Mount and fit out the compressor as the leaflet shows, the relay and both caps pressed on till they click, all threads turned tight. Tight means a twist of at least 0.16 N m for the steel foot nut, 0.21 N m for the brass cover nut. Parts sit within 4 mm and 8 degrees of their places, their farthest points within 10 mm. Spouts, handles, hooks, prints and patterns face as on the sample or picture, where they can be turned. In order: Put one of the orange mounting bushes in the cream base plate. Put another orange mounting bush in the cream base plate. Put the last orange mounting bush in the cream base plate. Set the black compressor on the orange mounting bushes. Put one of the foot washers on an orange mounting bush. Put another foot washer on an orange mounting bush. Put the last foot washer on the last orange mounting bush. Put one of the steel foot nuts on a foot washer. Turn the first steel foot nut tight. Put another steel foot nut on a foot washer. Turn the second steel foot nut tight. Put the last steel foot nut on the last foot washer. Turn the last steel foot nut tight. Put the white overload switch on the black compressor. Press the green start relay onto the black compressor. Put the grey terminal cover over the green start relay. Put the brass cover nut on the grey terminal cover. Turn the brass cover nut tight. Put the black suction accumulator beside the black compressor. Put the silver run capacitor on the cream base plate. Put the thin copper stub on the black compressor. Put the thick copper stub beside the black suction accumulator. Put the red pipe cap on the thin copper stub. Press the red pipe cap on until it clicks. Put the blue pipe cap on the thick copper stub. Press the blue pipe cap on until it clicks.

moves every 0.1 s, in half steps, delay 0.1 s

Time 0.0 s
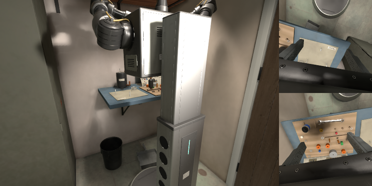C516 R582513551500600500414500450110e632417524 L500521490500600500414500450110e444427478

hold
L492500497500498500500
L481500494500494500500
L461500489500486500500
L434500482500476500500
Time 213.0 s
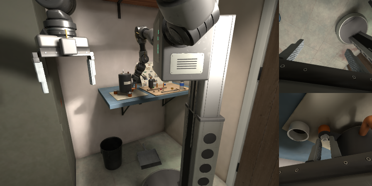C516 R482575564455589502496501400021e509451564 L456519339500600500574500568110e484428288

R502500499500474500500
R502502499499448498500
R501502497499420498500
R501500497500400500500
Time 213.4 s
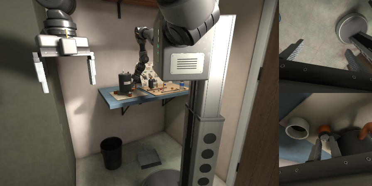C516 R482576563456589491521500402021e509451564 L456519339500600500574500568110e484428288

R501498497498394501500
R501498497498390501500
R504500498500392500500
R503500496500392500500
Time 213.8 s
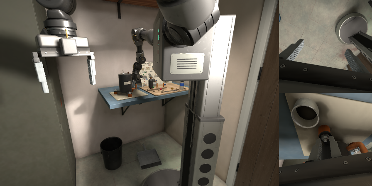C516 R482576563471589466576500435021e502454562 L456519340500600500574500568110e484428288

R504500498499392498500
R504500498499396498500
R504500498500404500500
R502500499500422500500
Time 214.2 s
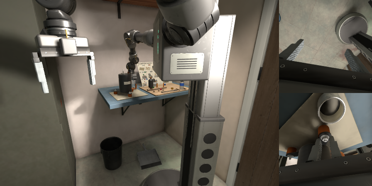C516 R483576563507589455599500514021e487461555 L456519340500600500574500568110e484428288

R502498499500446500500
R503498501500470500478
R503500501500488500500
hold
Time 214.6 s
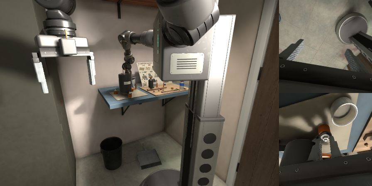C516 R483575563521589460589500546017e476464547 L456519339500600500574500568110e484428288

hold
hold
hold
R500500500500510500500
R499500498500526500500
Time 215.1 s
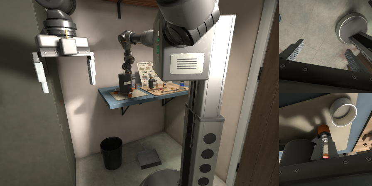C516 R483575563521589460589499546012e476464546 L456519339500600500574500568110e484428288

R497500499500552500500
R497500499500578500500e575472554
R497500499501598502500
R496500500501606502500
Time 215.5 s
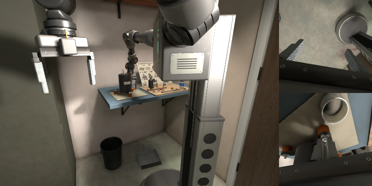C516 R483576563503589455600499506012e485461553 L456519340500600501574500568110e484428288

R496500502500608500500
R496500502500608500500
R496500502500608500500
R496502502500608500500
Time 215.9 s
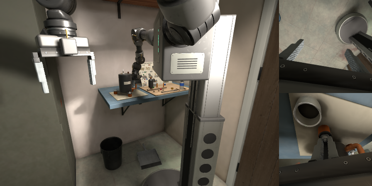C516 R482576563471589466575500434012e502455562 L456519339500600501574500568110e484428288

R497502504500602500500
R499502503500594500500
R499500503500578500500
R500500500500554500500
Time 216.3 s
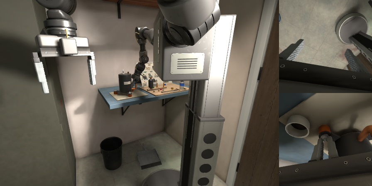C516 R482576564455589494515500401012e510451564 L456519339500600500574500568110e484428288

R500500500500528500500
R500500500500510500500
R500500500500502500500
hold
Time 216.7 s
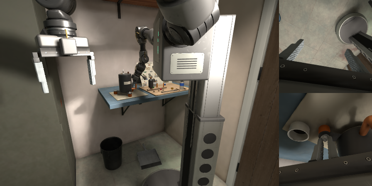C516 R482576564455589502496500400012e510451564 L456519339500600500574500568110e484428288

hold
R500500500500500500510
R500500500500500500509
hold
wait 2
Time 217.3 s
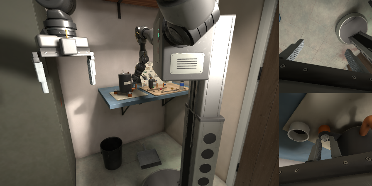C516 R482576564455589502496500400021e510451564 L456519340500600500574500568110e484428288

hold
R499500498500490500500
R501500497500474500500
R501500497500448500500
R502500499500422500500
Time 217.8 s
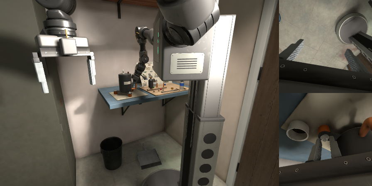C516 R482576563455589499503500400021e510451564 L456519339500600500574500568110e484428288

R501500497499402498500
R501500497499392498500
R501500497498392501500
R503500496498390501500
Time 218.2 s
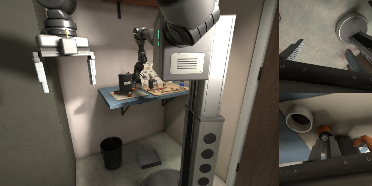C516 R482576563465590473562500421021e505453563 L456519340500600500574500568110e484428288

R505500497500390500500
R505500497500390500500
R504500498499398498500
R502500499499404498500
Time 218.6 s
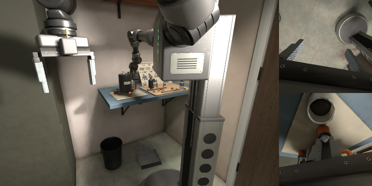C516 R483576563494589455599500487021e492459558 L456519340500600500574500568110e484428288

R503500501500422500500
R503500501500446500500e444522457
R503498501500470500478
R502500499500488500500
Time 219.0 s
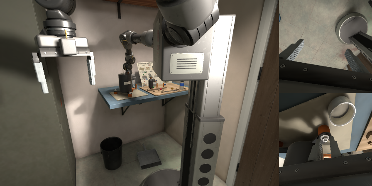C516 R483576563519589459591500542021e477464548 L456519339500600500574500568110e484428288

hold
R500500500
hold
hold
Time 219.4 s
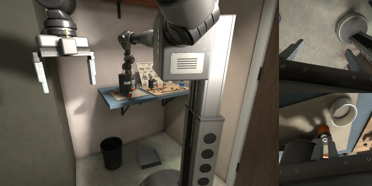C516 R483576563522589460588499547013e475465546 L456519340500600500574500568110e484428288

R500500500500510500500
R499500498500528500500
R499500498500556500500
R497500499501586502500
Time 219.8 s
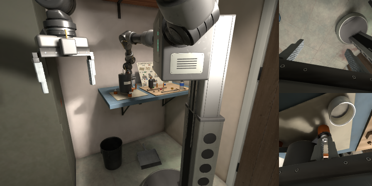C516 R483576563516589457594499535013e478464548 L456519340500600500574500568110e484428288

R497500499501608502500
R498500501500616500500
R496500502500616500500
R496500502500614500500
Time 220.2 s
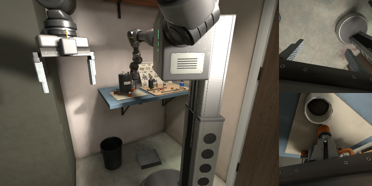C516 R482576563482589458592500461012e494458559 L456519340500600501574500568110e484428288

R496500502500614500500
R499500503500614500500
R499500503500604500500
R501500502500584500500
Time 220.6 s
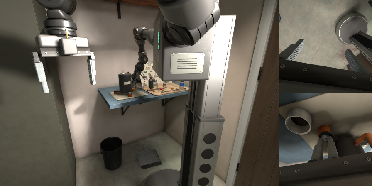C516 R482576563458589484536500407012e506453563 L456519339500600500574500568110e484428288

R501500502499560498500
R500500500499538498500
R500500500500520500500
hold
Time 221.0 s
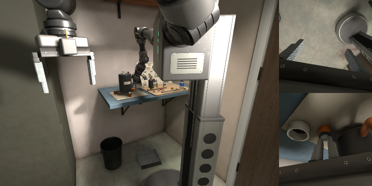C516 R482576564455589501499501400012e508451564 L456519339500600500574500568110e484428288

hold
R502500499
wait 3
R502500499499500498510
R502500499499500498508
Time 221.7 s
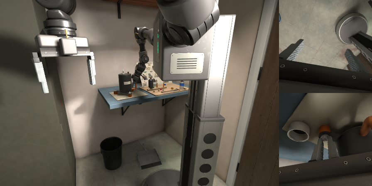C516 R482576564455589502496501400012e508451564 L456519340500600500574500568110e484428288

hold
hold
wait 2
R500500500500484500500
R499500498500464500500
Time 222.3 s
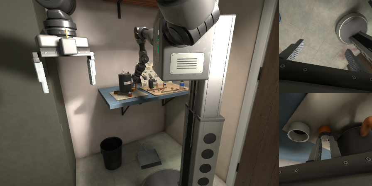C516 R482576564455589502496500400020e507451564 L456519340500600500574500568110e484428288

R499500498500434500500
R501500497498410501500
R501500497498396501500
R501500497500392500500
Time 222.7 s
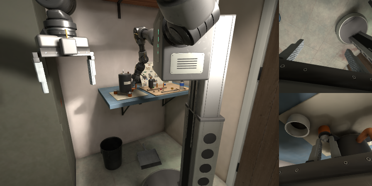C516 R482576563458589483537500407020e506452563 L456519339500600500574500568110e484428288

R501498497500390500500
R503498496500390500500
R504500495500392500500
R505500497499392498500
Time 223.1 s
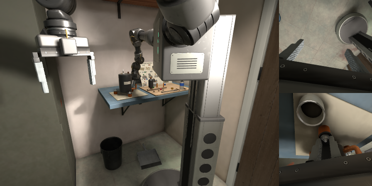C516 R482576563482589459591500459020e496457560 L456519340500600500574500568110e484428288

R504500500499400498500
R502500499498410501500
R502500499500434500500
R503500501500460500479
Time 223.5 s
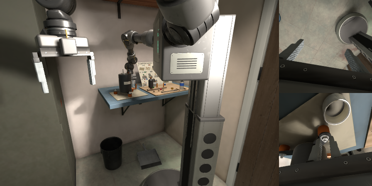C516 R483576563513589456596500529020e480463550 L456519340500600500574500568110e484428288

R503498501500482500500
hold
hold
R500500500500504500500
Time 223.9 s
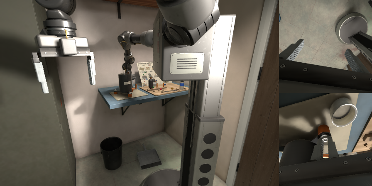C516 R483576563521589460589500546013e475465546 L456519340500600500574500568110e484428288

R500500500500518500500
R498500501500540500500
R497500499500572500500
R498500501501598502500
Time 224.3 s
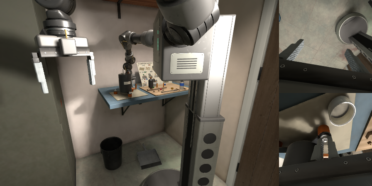C516 R483576563516589457594499535013e478464549 L456519339500600501574500568110e484428288

R496500502501612502500e597462558
R496500502500616500500
R496500502500618500500
R497500504500618500500
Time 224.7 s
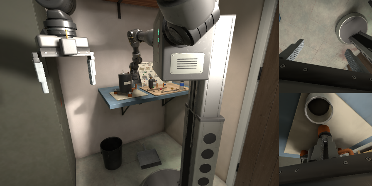C516 R483576563488589456596500472013e496457560 L456519339500600501574500568110e484428288

R497500504500614500500
R500500504500610500500
R502500504499596498500
R501500502499578498500
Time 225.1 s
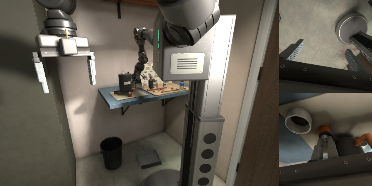C516 R482576563458589483538501408013e507453564 L456519339500600501574500568110e484428288

R503500501499554498500
R503500501497534499500
R502500499497516499500
hold
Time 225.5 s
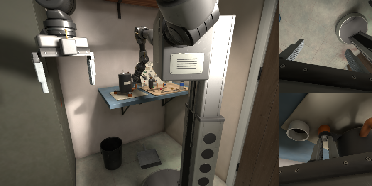C516 R482576564455589501499500400014e509451564 L456519340500600500574500568110e484428288

hold
hold
R502500499500502500510
R502500499500502500506
hold
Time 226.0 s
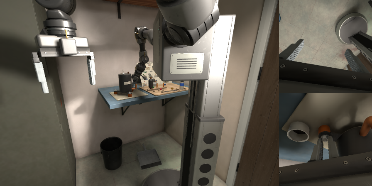C516 R482576564455589502497500400014e509451564 L456519340500600500574500568110e484428288

hold
R500498500
hold
hold
